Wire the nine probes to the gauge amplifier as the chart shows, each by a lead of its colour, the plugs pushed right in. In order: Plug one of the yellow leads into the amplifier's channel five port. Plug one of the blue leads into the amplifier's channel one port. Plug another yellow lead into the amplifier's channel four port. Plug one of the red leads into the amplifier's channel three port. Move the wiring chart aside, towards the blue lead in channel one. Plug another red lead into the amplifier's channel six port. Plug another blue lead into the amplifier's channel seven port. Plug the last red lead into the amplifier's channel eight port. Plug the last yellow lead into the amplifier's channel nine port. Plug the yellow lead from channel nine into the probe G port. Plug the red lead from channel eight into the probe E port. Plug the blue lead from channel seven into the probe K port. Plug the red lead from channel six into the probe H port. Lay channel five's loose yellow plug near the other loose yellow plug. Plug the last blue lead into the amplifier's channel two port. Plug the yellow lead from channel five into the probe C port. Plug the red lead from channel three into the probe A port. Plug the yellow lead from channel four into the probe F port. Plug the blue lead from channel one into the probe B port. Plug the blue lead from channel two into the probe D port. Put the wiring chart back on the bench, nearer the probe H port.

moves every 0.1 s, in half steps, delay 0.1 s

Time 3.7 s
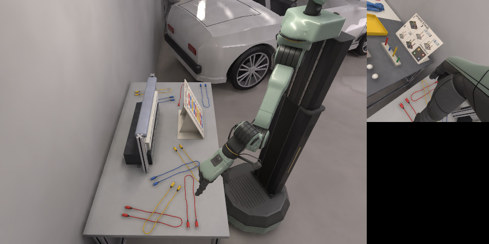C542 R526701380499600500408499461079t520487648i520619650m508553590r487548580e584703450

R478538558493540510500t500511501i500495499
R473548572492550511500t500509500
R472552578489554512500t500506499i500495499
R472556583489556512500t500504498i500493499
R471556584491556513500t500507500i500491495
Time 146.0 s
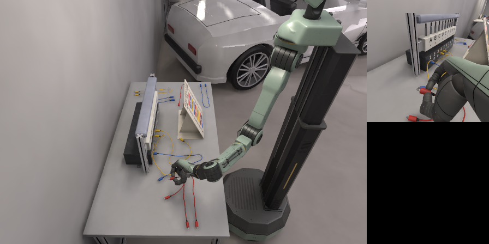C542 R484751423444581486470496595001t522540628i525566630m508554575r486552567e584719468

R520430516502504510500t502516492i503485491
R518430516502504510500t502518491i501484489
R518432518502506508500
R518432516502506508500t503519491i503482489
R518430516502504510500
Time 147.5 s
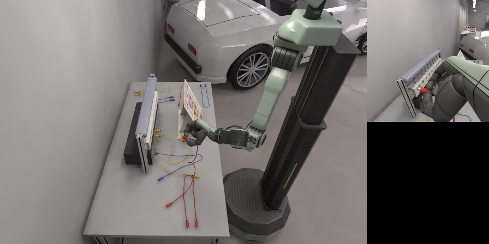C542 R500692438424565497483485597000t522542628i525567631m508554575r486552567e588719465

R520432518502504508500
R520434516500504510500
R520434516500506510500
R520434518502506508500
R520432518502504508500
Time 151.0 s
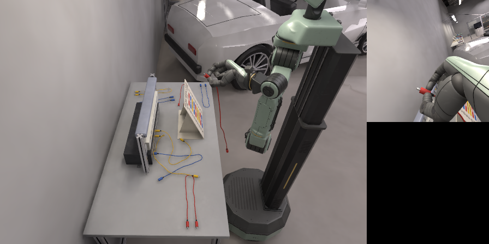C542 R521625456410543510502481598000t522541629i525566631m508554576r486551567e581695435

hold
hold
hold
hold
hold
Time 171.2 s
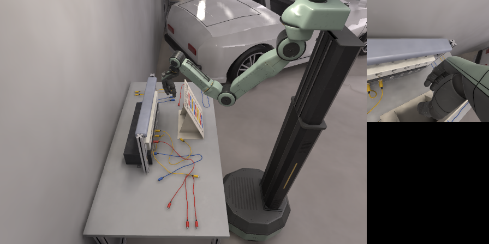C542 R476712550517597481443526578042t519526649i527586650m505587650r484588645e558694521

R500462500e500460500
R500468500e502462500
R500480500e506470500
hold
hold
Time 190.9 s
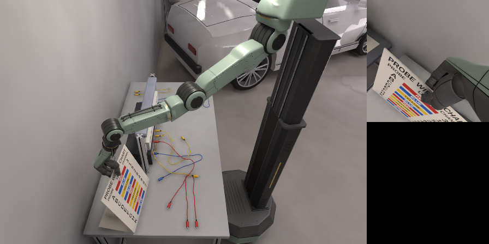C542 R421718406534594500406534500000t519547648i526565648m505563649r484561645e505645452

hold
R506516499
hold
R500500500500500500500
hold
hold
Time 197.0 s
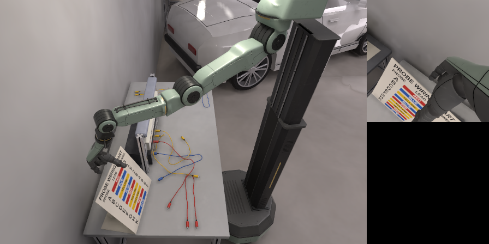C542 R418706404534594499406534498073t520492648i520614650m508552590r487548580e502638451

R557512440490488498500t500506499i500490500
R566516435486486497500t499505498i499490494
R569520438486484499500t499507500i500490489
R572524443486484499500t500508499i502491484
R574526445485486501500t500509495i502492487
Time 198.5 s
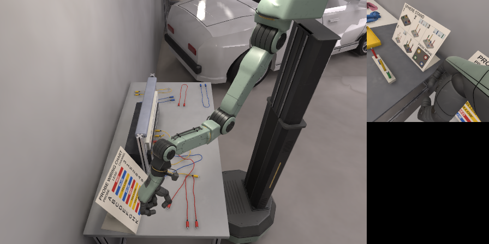C542 R474724366532592478413520456015t522532629i523579630m508552589r487548580e542683455

R502502500498500500500t501500500i500500501
Rt500501500i500499500
Ri500501500
Rr500500501 B499500499
B496500491
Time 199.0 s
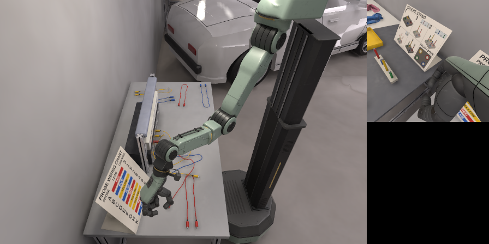C542 R475724366532592477413519455013t522534629i523578630m508552590r487548579e543684455

B490500478
R500498502 B484500466
R501496504 B479501456
B476501448
B474501445
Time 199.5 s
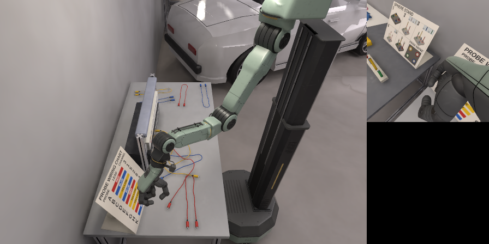C542 R469724380530592474409520464013t522534629i524579630m508552590r487548580e545684462

R500500500 B473501444
B475501446
B478501452
B482501462
B487501474
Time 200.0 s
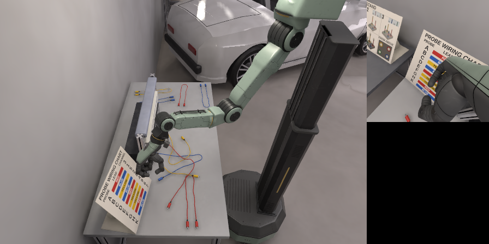C542 R462724411524592468403519483013t522534629i524579630m508552590r487548580e553684476

R499502496 B494500487
hold
hold
hold
hold
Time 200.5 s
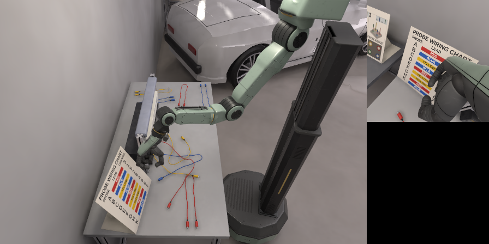C542 R461724419522592467403519488013t522534629i524579630m508552590r487548580e555684479

hold
hold
hold
hold
R500504500
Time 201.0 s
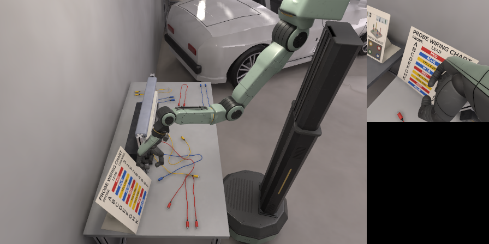C542 R461724419522592467403519488013t522534629i524579630m508552590r487548580e555684479

R500512500e500514500
R502526500e500530500
R500540500e500540500
R498548500e500542502
R500550500e502542502
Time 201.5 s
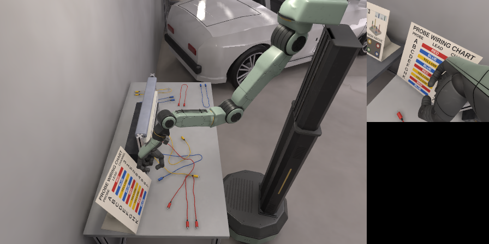C542 R461730419522592467403519488013t522534629i524579630m508552590r487548580e555689479

R502544502e502540502
R500538500e500538500
R500538500e500540500
R500538500e500540500
R500538500e500540500
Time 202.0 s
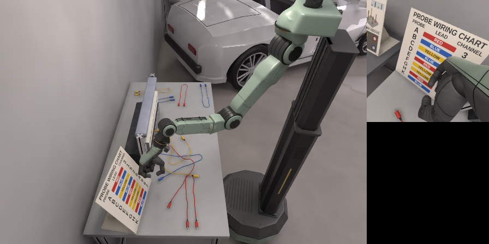C542 R461742419522592467403520488013t522534629i524579630m508552590r487548580e556701479

R500540500e500540500
R500540500e500540500
R500538500e500540500
R500538500e500540500
R500534500e500540500
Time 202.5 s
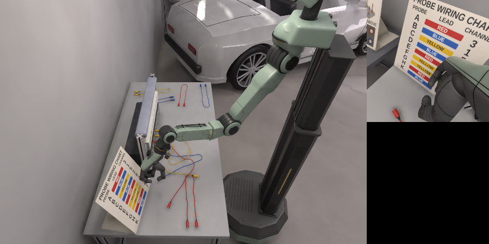C542 R461754419522592467403519488013t522534629i524579630m508552590r487548580e556712479

R500524500e498536500
R500510500
hold
hold
hold
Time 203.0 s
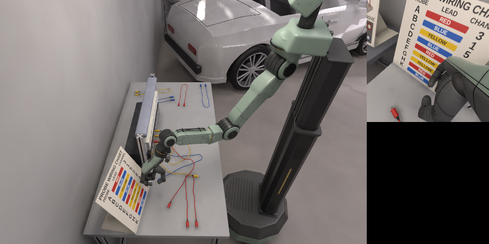C542 R461759418522592467403519488013t522534629i524579630m508552590r487548580e555719479

hold
R507504495498498500500
R518506487496496503500
R534510474494494503500
R550514459491490506500
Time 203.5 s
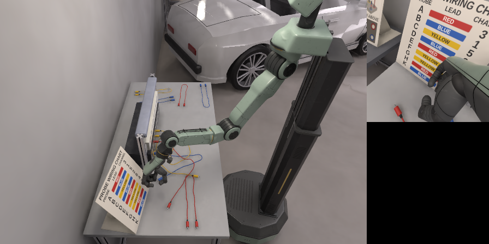C542 R464760416522591466403518486013t522534629i524579630m508552590r487548580e557720479

R565520449487486508500
R570522444485486507500
R574522443485486507500
R574522443485484509500
R574524443487484508500
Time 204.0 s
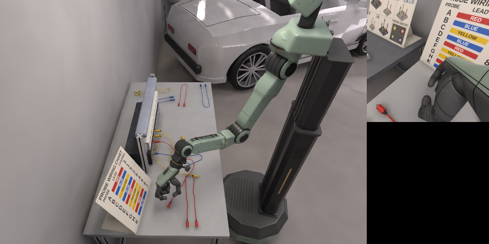C542 R482765401521588458405509472013t522534629i524579630m508552590r487548580e571727480

R572524444487486506500
R559526450488490504500
R544530458490494504500
R526528473494496501500
R512522486
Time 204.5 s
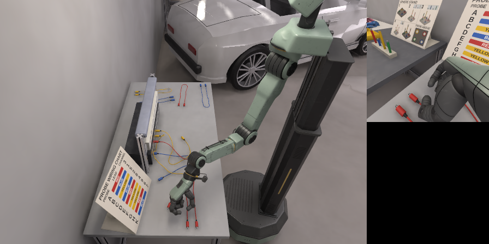C542 R498772387520585452408500461013t522534629i524579630m508552590r487548580e582732481

R503512493
hold
hold
hold
R505508493
R508520485
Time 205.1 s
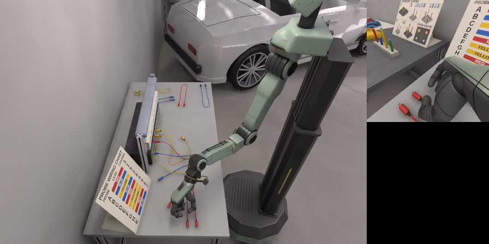C542 R499775386521585451408500461013t522534629i524579630m508552590r487548580e582732481

R510536474
R511546470500498502500
R509540478
R505528491
R502516498
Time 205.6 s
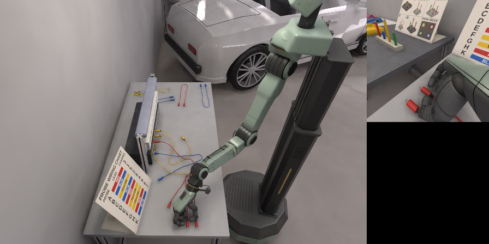C542 R502785380521585452408500460013t522534629i524579630m508552590r487548580e582731478

hold
hold
R500504500t500501500i500499500
Rt500505500i500495500
hold
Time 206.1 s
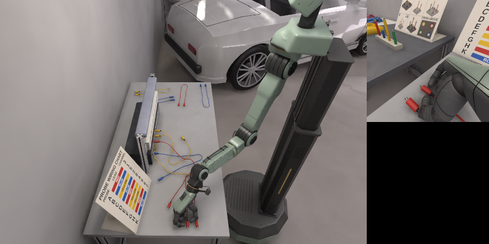C542 R502786379521585452408500460012t522534628i524578630m508552589r487548580e581731478

Ri500495500
Ri500495500
Ri500495500
Rt499502500i500495500
Rt499498500i500499500
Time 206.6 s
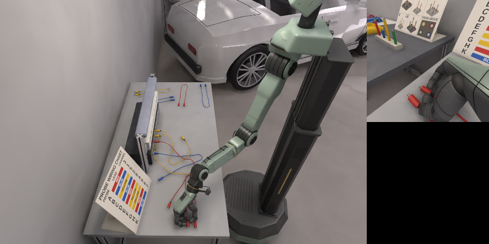C542 R502786379521585452408500460004t523538629i524570631m508552589r487548580e581731478

Rt500506498i501493497m500500498r500500498
Rt501514494i503487493m500499496r500500496
Rt502519491i504483490
Rt502518491i503484490m500500496r500500496
Rm500500496r500500497
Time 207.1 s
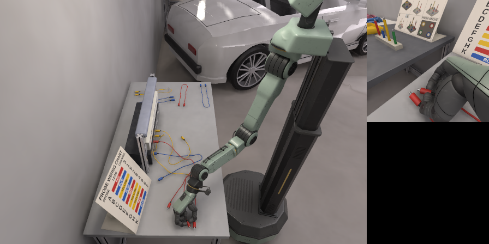C542 R502786379521585452408500460000t523541628i525567630m508551586r487548576e581731478

Rm500500496r500500497
Rt502518491i503483490m500500496r500501497
Rm500500496r500501497
hold
R500502500t502519491i503482489m500501497r500501497
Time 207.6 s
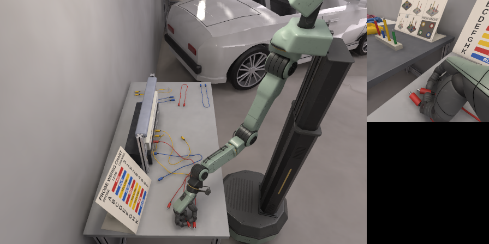C542 R502786379521585452408500460000t523541628i526567630m508552579r487549571e582731478

R500500500
R500494500
R500486502m500501499r500501498
R501470504t502515492i503484491m500501498
R499454504t501511495i502488494m500501498r500501498
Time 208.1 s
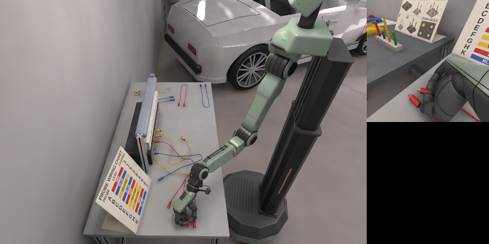C542 R502783380521585452408500460000t522542628i525567631m508553576r487551568e582731478

R497446507t501509496i502490495r500501499
R495446509
R495460509500500498500t501511495i502489494m500500501
R497476505t502513494i502487493r500500501
R498488502t502512494i502488493
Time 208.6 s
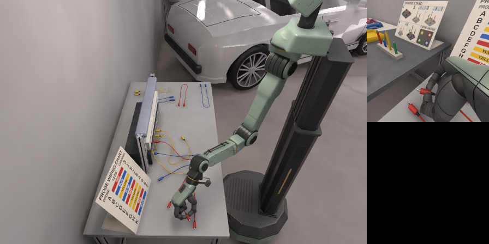C542 R501771382521585451408500461000t522541629i524567631m508554575r487552566e582731479

Rt502509496i502490495
hold
hold
R496500511500504498500
R488500526500508498500
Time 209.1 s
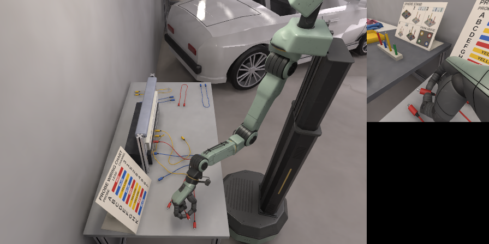C542 R501770382521585451408501461000t522541629i525567631m508554576r487552567e582731479

R480498550499514496500
R471496572501520492500
R468496586500524488500
R465494595500528488500t502512495i502489494
R466496599500530488500t502513493i503487492
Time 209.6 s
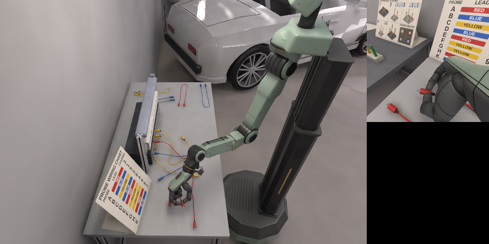C542 R493769400518583447403507478000t522541629i525567631m508554576r487552567e584733485

R466496599502528489500t502515492i503485491
R468496601502528489500t502517491i501484489
R468496601502530488500t503519490i499482488
R470494600502530488500t504520490
R472494602502530489500
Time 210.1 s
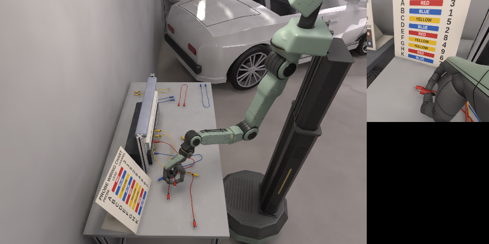C542 R484767428512581443402518506000t521542629i525567632m508554576r487552567e586735492

R472494602500530490500
R474494602500530490500
R474492602502530489500
R474490602503532491500
R474490600503534491500
